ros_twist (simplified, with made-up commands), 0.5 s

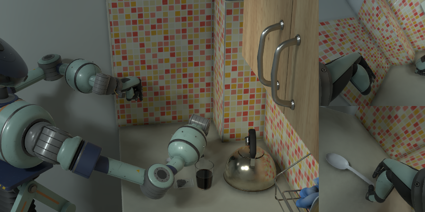R 644 -363 12, 15 -14 -98, 65 76 -1, 14, tips 17 27 106, 17 68 108, 6 43 74, -10 40 66. L 547 -147 236, 47 -1 -88, -88 -1 -47, 0, tips 21 -44 80, 17 -48 125, 6 -43 75, -10 -40 66. Camera -753 -1363 1065, 68 59 -44, 64 -77 -4

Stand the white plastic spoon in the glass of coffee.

right_twist: {linear: {x: -0.008, y: 0.007, z: -0.006}, angular: {x: 0.00, y: 0.00, z: 0.02}}
right_gripper: {position: 0.014}
right_thumb: {thumb_x: 0.000, thumb_y: 0.000, thumb_z: 0.000}
right_index: {index_x: 0.000, index_y: 0.000, index_z: 0.000}
right_middle: {middle_x: 0.000, middle_y: 0.000, middle_z: 0.000}
right_ring: {ring_x: 0.000, ring_y: 0.000, ring_z: 0.000}
left_twist: {linear: {x: 0.000, y: 0.000, z: 0.000}, angular: {x: 0.00, y: 0.00, z: 0.00}}
left_gripper: {position: 0.000}
left_thumb: {thumb_x: 0.000, thumb_y: 0.000, thumb_z: 0.000}
left_index: {index_x: 0.000, index_y: 0.000, index_z: 0.000}
left_middle: {middle_x: 0.000, middle_y: 0.000, middle_z: 0.000}
left_ring: {ring_x: 0.000, ring_y: 0.000, ring_z: 0.000}
